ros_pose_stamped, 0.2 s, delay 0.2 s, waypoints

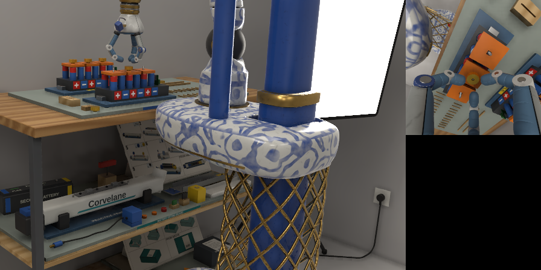R 382 87 996, 1 0 -100, 100 2 1, 32, tips 0 -24 132, 21 11 132, -20 13 132. Base. Camera -907 1133 1186, 65 -72 -24, -73 -68 5
pose: {position: {x: 0.3821, y: 0.0870, z: 0.9958}, orientation: {x: 0.700, y: 0.714, z: 0.002, w: 0.004}}
gripper: {position: 0.0316}
thumb: {thumb_x: 0.0000, thumb_y: -0.0241, thumb_z: 0.1323}
index: {index_x: 0.0208, index_y: 0.0110, index_z: 0.1322}
middle: {middle_x: -0.0200, middle_y: 0.0129, middle_z: 0.1324}
base: {forward: 0.0000, left: 0.0000, turn_left: 0.000}

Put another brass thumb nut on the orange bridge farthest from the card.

pose: {position: {x: 0.3822, y: 0.0861, z: 1.0222}, orientation: {x: 0.700, y: 0.714, z: 0.001, w: 0.003}}
gripper: {position: 0.0309}
thumb: {thumb_x: 0.0000, thumb_y: -0.0250, thumb_z: 0.1323}
index: {index_x: 0.0211, index_y: 0.0118, index_z: 0.1321}
middle: {middle_x: -0.0202, middle_y: 0.0128, middle_z: 0.1323}
base: {forward: 0.0000, left: 0.0001, turn_left: 0.000}
